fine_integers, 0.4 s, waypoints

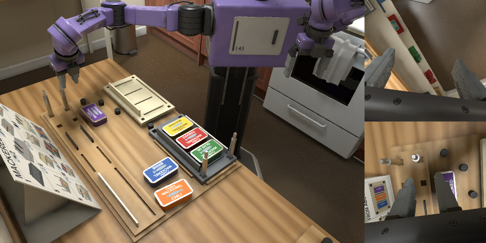R 272 -665 168, -26 -21 -94, -65 76 1, 34. L 345 96 258, 0 0 -100, 0 100 0, 94. Base. Camera 1132 -341 757, -74 6 -67, 4 100 4
27230,-66498,16762,9677,-26402,1615,3371,34529,9638,25785,4,-31410,7,9400,0,0,0

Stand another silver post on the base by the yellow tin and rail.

24356,-70784,13196,8981,-26264,1778,3371,34567,9652,25777,3,-31411,2,9400,-6,1,6
